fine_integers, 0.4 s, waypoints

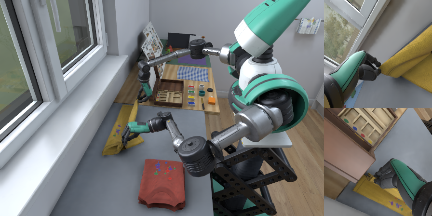R 592 -281 85, 60 2 -80, -80 -3 -60, 0, tips 14 41 125, 22 52 126, 5 52 126, -13 47 121, -27 49 110. L 581 100 88, 50 27 -82, -85 -2 -52, 0, tips 15 -47 122, 24 -56 127, 4 -42 123, -12 -47 122, -28 -49 110. Base. Camera 356 834 783, 7 -83 -56, -99 -11 4
59170,-28106,8452,-18897,18167,-6075,0,1436,4070,12477,2212,5166,12610,494,5164,12605,-1250,4679,12116,-2711,4930,10962,58050,9985,8750,-18993,17162,-2644,0,1458,-4728,12178,2379,-5600,12659,370,-4210,12287,-1239,-4706,12192,-2795,-4942,10956,0,0,0

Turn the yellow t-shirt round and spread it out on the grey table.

58315,-28082,8525,-19010,18539,-6652,0,2000,7711,10531,1860,2997,11582,481,4083,11992,-1248,4665,12108,-2702,4929,10963,57141,9971,8730,-18997,17207,-2539,0,1901,-7311,10713,1899,-3334,11596,493,-3679,11918,-1237,-4700,12192,-2790,-4942,10957,-18,1,0
